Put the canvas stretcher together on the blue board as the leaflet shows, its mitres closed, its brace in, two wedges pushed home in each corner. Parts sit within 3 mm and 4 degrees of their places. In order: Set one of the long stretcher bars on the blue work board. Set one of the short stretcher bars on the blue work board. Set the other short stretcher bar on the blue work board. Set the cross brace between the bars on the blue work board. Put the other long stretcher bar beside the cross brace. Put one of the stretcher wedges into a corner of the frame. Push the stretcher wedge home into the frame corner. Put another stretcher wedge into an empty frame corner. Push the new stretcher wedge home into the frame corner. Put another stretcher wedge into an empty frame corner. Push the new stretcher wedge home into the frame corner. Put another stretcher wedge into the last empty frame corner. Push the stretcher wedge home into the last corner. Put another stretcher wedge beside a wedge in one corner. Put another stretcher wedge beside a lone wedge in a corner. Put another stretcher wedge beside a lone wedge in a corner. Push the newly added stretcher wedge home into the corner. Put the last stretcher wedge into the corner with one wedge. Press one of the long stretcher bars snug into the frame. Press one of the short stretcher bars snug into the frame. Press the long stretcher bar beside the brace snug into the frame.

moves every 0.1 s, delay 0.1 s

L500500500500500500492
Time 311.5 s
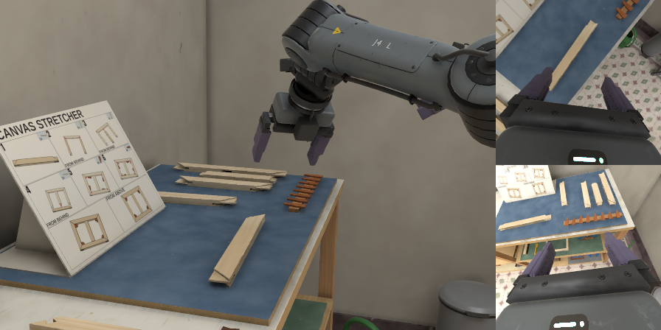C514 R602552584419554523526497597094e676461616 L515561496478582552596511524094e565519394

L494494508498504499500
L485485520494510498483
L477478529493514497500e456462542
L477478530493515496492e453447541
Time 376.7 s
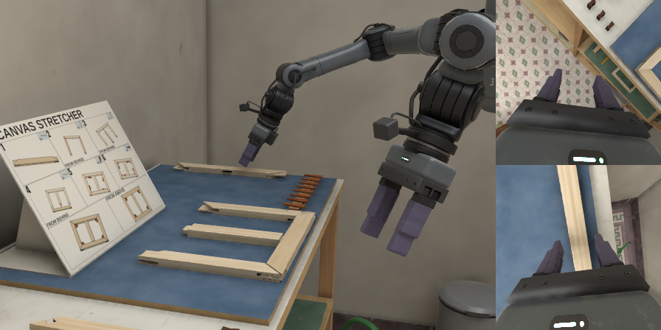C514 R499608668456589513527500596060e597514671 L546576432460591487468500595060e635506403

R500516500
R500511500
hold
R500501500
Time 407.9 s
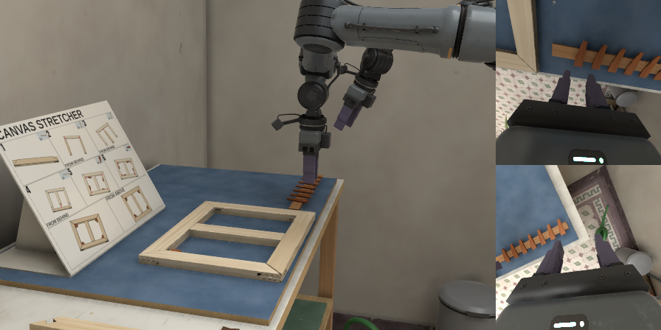C514 R570576662464590523552500585060e663495670 L540598593500600500528500596031e534502524

hold
hold
L499513499
L499525499
L500529499499500500500
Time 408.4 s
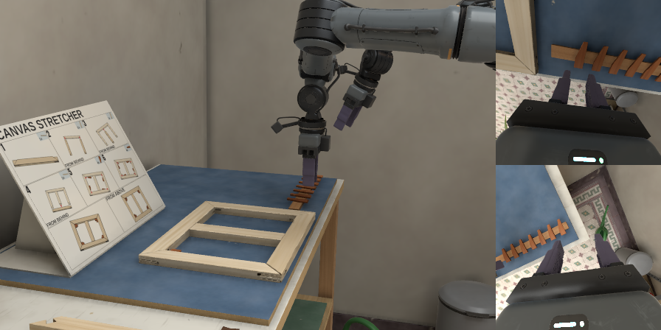C514 R570575662464590523552500585060e663495670 L539602593500600500528500596031e534504525

L500526500
L500519500
L500512500
L500507500
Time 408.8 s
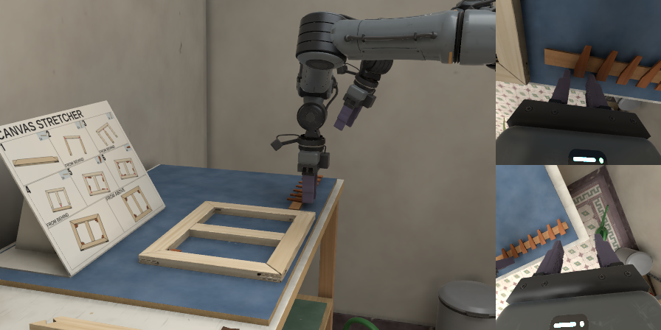C514 R570575662464590523552500585060e663495670 L539612593500600500528500596031e535510527

hold
hold
L500499500500499500495
hold
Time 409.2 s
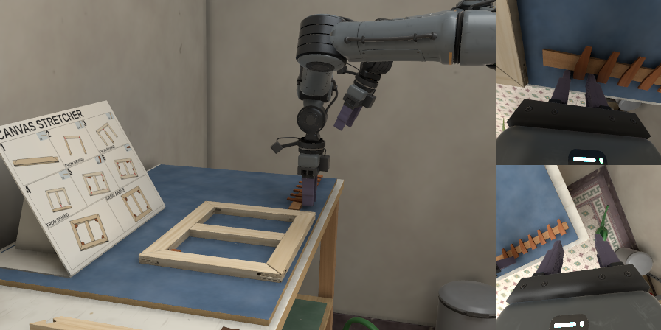C514 R570575662464590523552500585060e663495670 L539613593500600500528500596031e536511527

hold
L500500500500501500495
hold
L500500500500500500495
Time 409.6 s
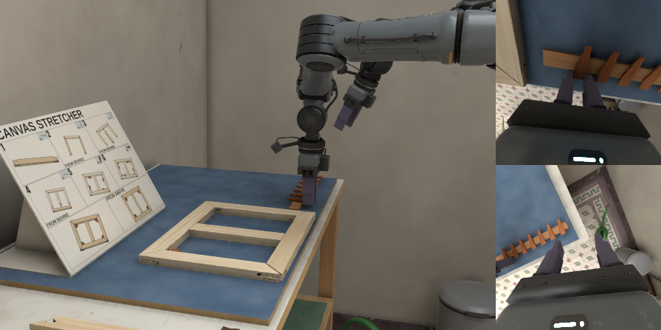C514 R570576662464590523552500585060e663495670 L539613593500600500528500596022e536511527

hold
L500500500500500500495
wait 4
L499485500
L499470498500498501500
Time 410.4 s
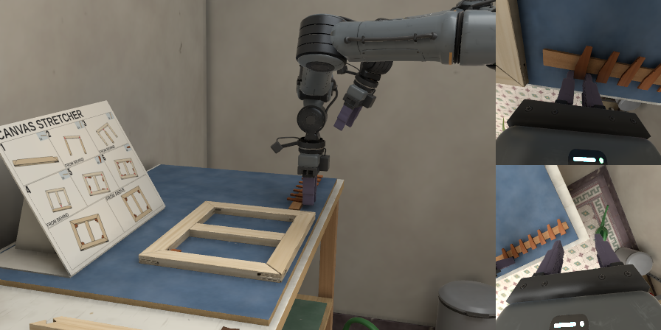C514 R570576662464590523552500585060e663495670 L540612592500600499528501596019e536511527

L494466492502491503500
L490471483503483504500
L485483475505476505500e488490466
L482494470507471506500
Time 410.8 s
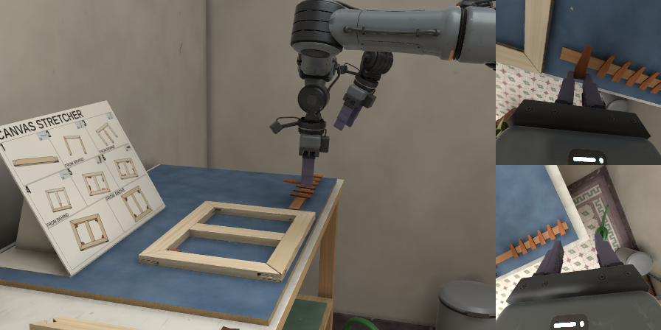C514 R570575662464590523552500585060e663495670 L535598586493600504504496600019e531503516

L481500468508469506500
L481501468509469505500
L481501468509469504500
L481501468510469503500
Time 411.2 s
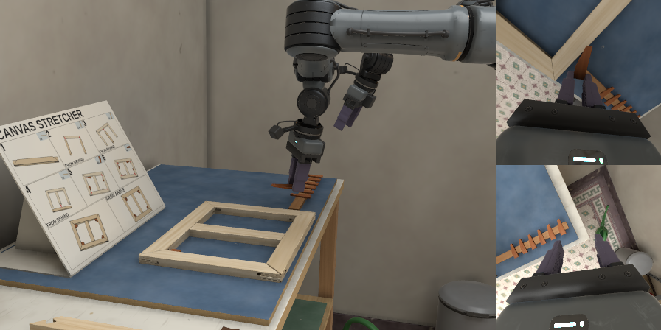C514 R570576662464590523552500585060e663495670 L527598572482598511459482589019e527506496

L481501468510469502500
Re501500500 L482502467510469501500e502503459
L482502466510469499500
L482502466509469497500
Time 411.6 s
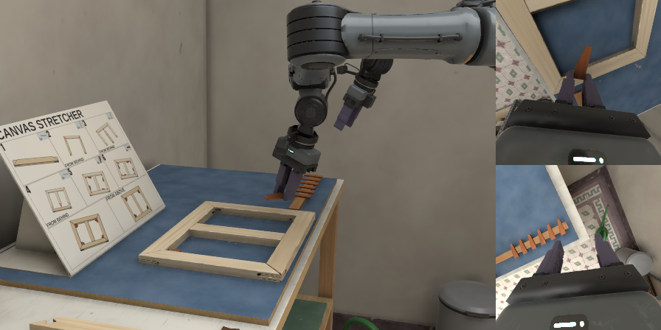C514 R570576662464590522552500585060e663495670 L518599557474595516423470556019e528508478

L482503465508469495500
L482503466508469494500
L483504466507469493500
L483504465506469492500
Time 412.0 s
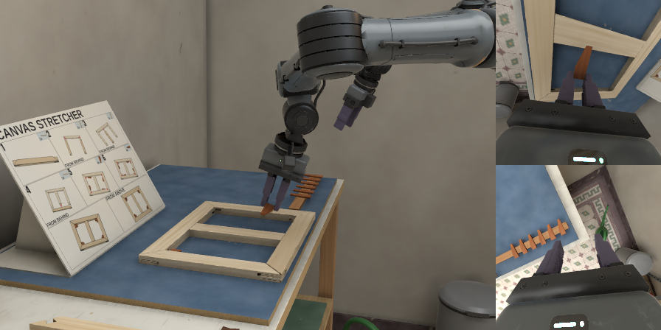C514 R570575662464590522552500585060e663495670 L510600542475596515404474510019e531510462

L484504465505469491500
L483505465503469491500
L483505466502469491500e506498486
L484505466501469490500e505497489
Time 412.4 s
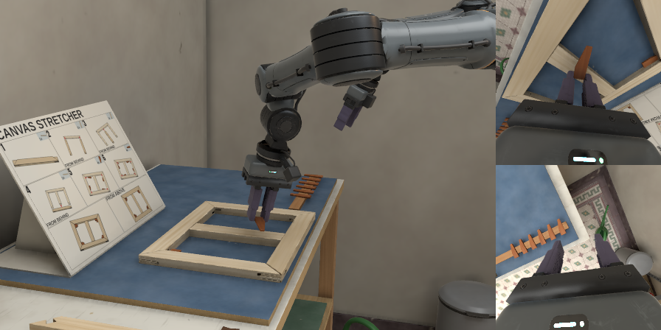C514 R570576662464590523552500585060e663495670 L503603526483598510408488463019e535511453

L485504466500469490500
L486505466498469490500
L487505470498472492500
L488503475498477494500
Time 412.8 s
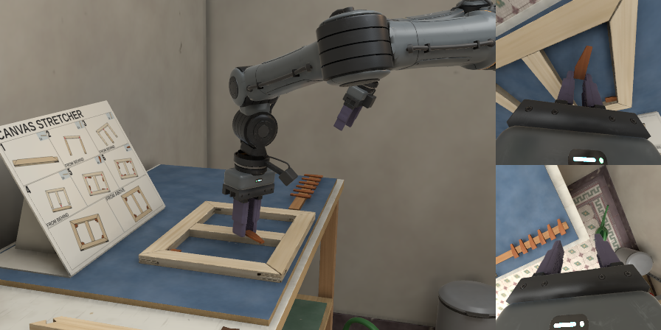C514 R570575662464590523552500585060e663495670 L497605512494600504434499425019e536511450

L492502482498484496500
L495502489498490497500
L498501495
hold
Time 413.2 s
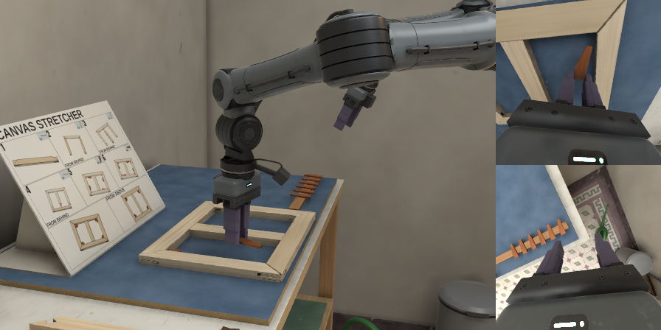C514 R570576662464590523552500585060e663495670 L494605506498600500448500415019e536512451

hold
L502509498501500500500
L503517495
L504517494
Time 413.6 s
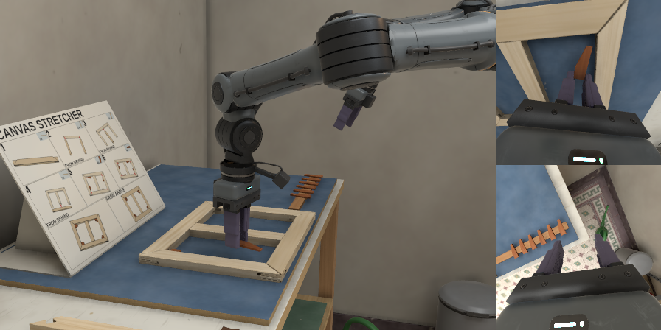C514 R570575662464590523552500585060e663495670 L495608506499600501448500415019e536512450

L503513496
L501509497
L501507498
hold
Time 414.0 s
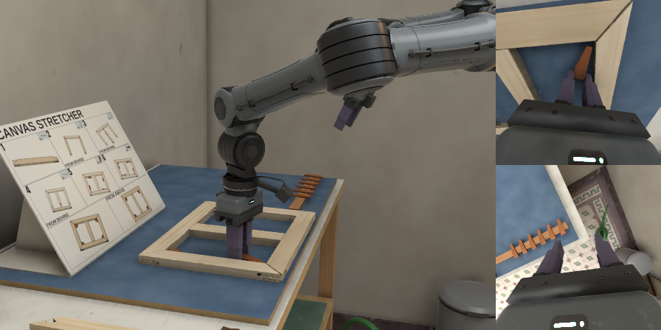C514 R570575662464590523552500585060e663495670 L496614504498600501448500415019e537514450

hold
hold
L501500499
L503500498501501499500
L503501499
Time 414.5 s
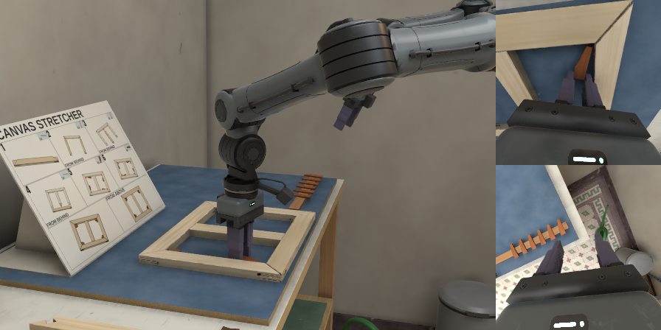C514 R570575662464590523552500585060e663495670 L496614503499600501447500415019e537514449

L501501500500500500500
L501500500
hold
L501500499
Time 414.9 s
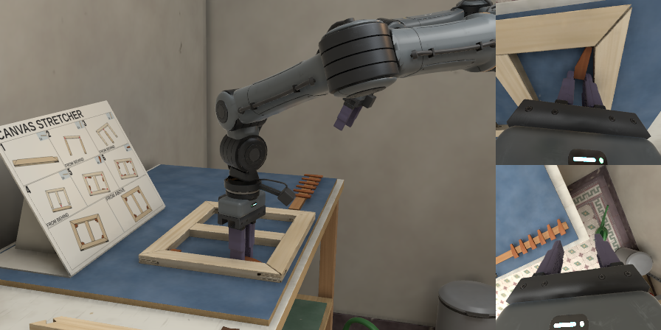C514 R570575662464590523552500585060e663495670 L497614503499600502447501415019e538514448

L501501500
L502501500
hold
hold
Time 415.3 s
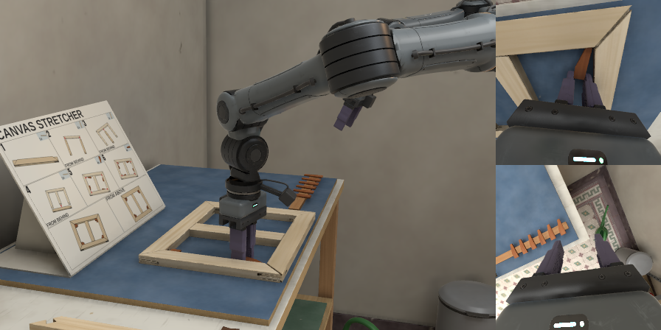C514 R570575662464590523552500585060e663495670 L497614503499600502447501415019e538514448

L501501500
hold
L502501499
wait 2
L502501500
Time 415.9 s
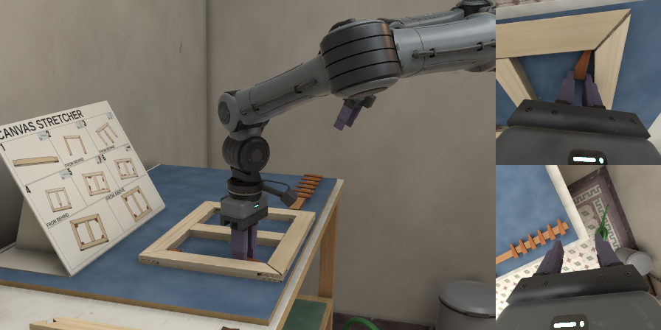C514 R570575662464590523552500585060e663495670 L498614503499600502447501415019e538514448

L503501499
L503500499
L502500499
hold
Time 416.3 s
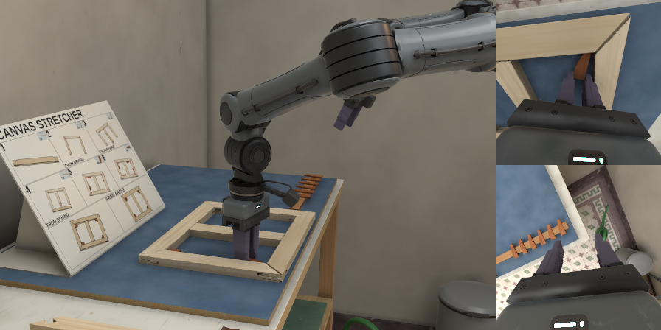C514 R570576662464590523552500585060e663495670 L499615503499600502447501415019e538514447

hold
hold
L500500500500500500510
L500500500500500500505
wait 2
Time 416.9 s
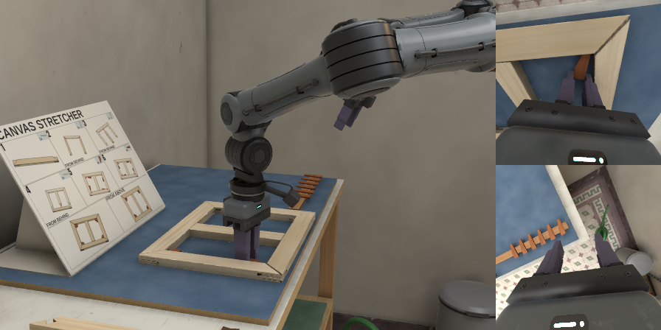C514 R570575662464590523552500585060e663495670 L499615502499600502447501415019e538514447

hold
hold
hold
hold
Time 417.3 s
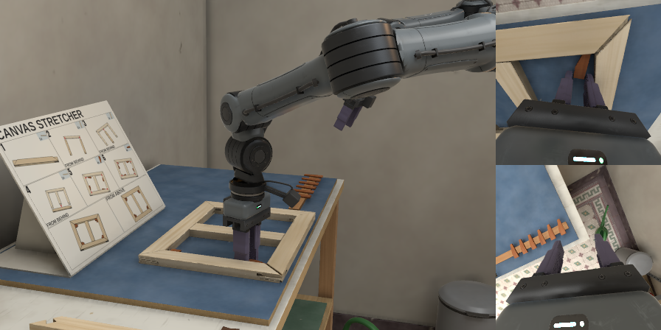C514 R570576662464590523552500585060e663495670 L499615502499600502447501415024e538514447

L498497502
L494491505
L495485508500504500500
L503483507499511500500e499491501
L511486505499522500540
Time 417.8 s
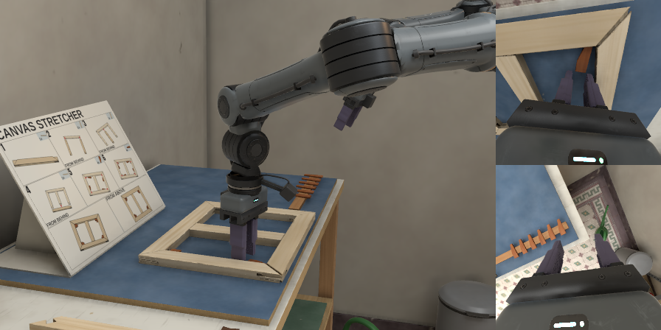C514 R570575662464590523552500585060e663495670 L498610505499600502443501418024e538512448

L517493501499532500540
L519499499499538500540
L519500499499540500540
L519500500500540500540
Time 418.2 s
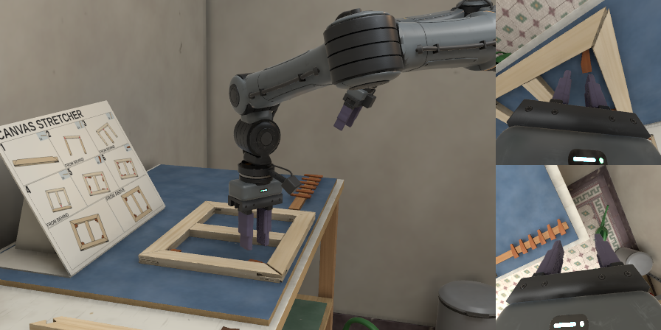C514 R570575662464590523552500585060e663495670 L504607505499600501414500449037e539511446

L519500499500540499540
L518503499499538499529e503497495
L516507499499534500500e502498497
L511511500500525500500e500501500
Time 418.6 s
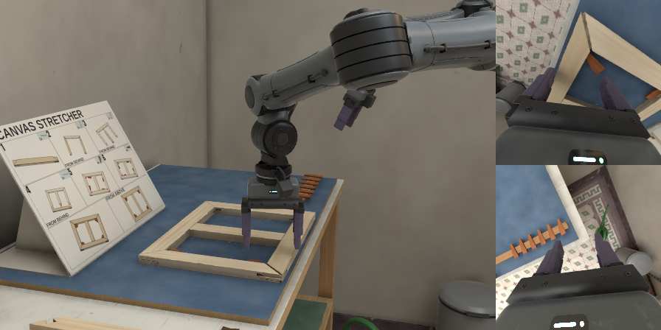C514 R570576662464590523552500585060e663495670 L513608505500600500401500513094e540511443

L505516499500512500500
L500515496
L498509491
L496503489
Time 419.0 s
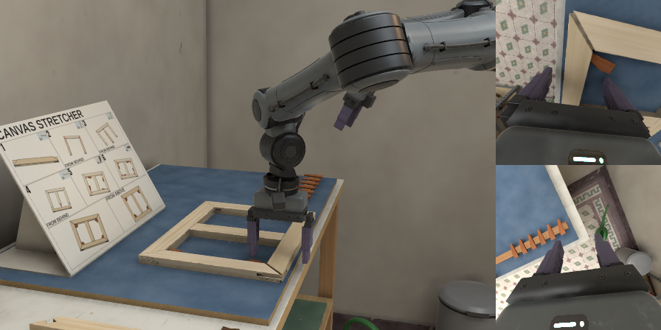C514 R570575662464590523552500585060e663495670 L515614504500600500404500529094e541512443

L496501490
L496500494
L495500500
L493500504
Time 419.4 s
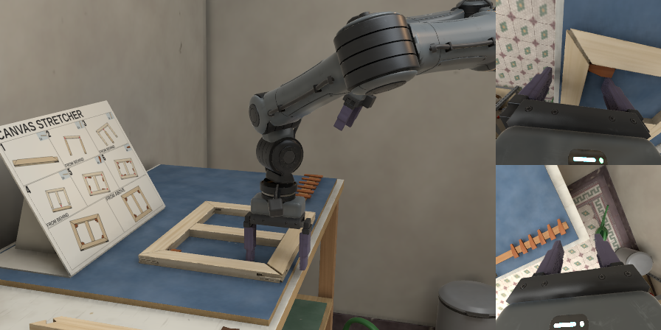C514 R570576662464590523552500585060e663495670 L513614500500600500404500529094e542512442

L492500504
L492500500
L495500494
L497500491
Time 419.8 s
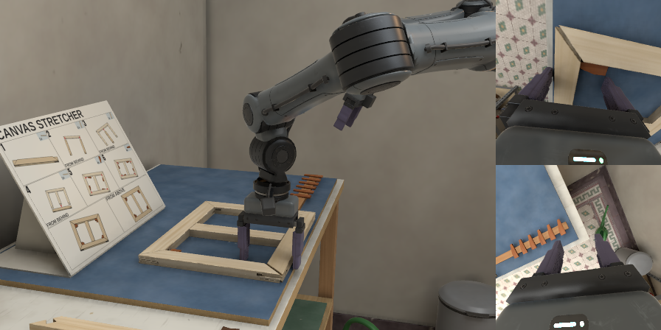C514 R570575662464590523552500585060e663495670 L510615501500600500404500529094e541512443

L498500490
L498500492
hold
hold
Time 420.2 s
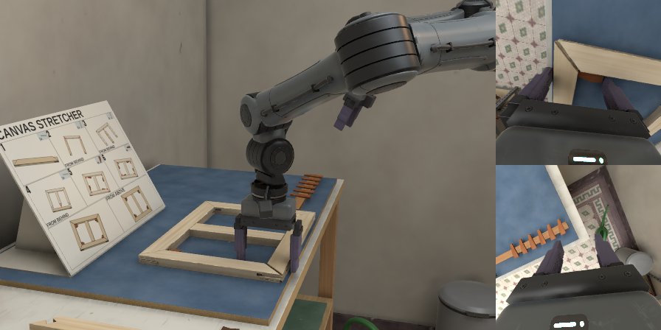C514 R570576662464590523552500585060e663495670 L509614497500600500404500529094e542512441

L500500500
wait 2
L502500499500500499495
L503500498
L503500498
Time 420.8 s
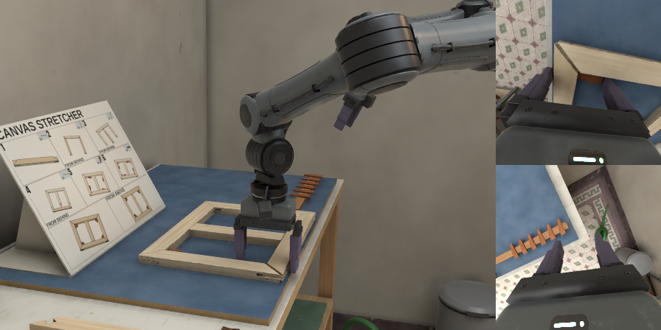C514 R570575662464590523552500585060e663495670 L509614497500600500404500529094e542512441

hold
L500500500500500500495
hold
L500500500500500500495
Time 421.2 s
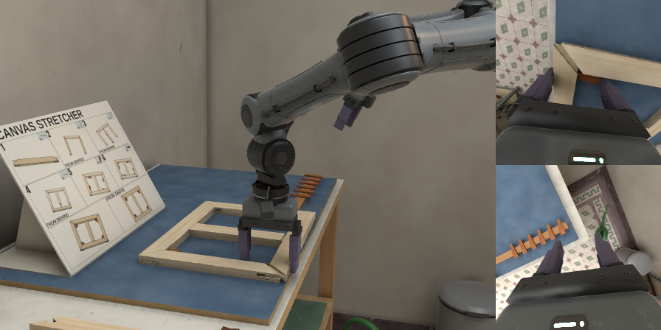C514 R570576662464590523552500585060e663495670 L510614497500600500404500529084e543512440

hold
L500500500500500500496
hold
L499500500500500500495
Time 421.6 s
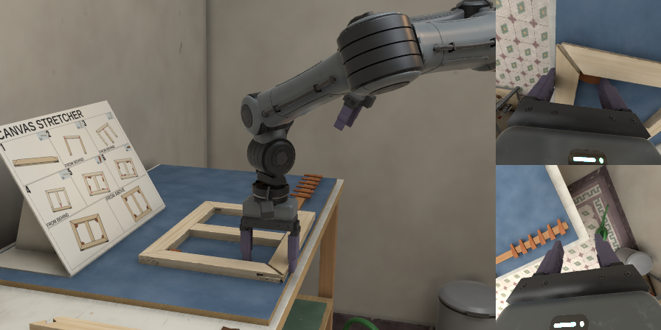C514 R570576662464590523552500585060e663495670 L510614497501600500404501529077e543512440

hold
hold
hold
hold
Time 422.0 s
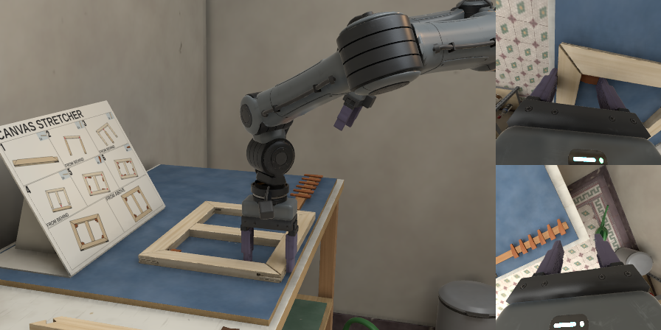C514 R570576662464590523552500585060e663495670 L510614497501600500404501529072e543512440

hold
hold
L501500500500500500507
hold
L500500500
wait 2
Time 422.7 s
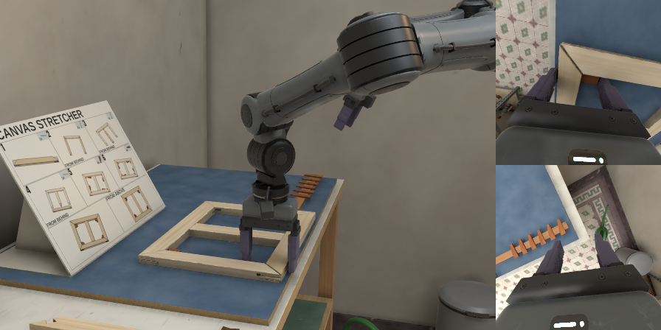C514 R570576662464590523552500585060e663495670 L510614497501600500404501529079e543512440

hold
hold
hold
L500500500500500500490
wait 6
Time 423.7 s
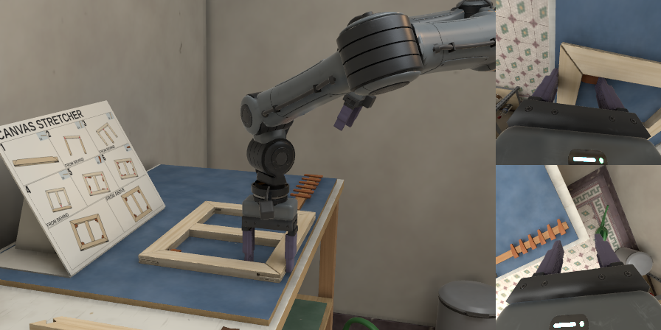C514 R570576662464590523552500585060e663495670 L510614497501600500404501529069e543512440

hold
L500500500500500500510
hold
hold
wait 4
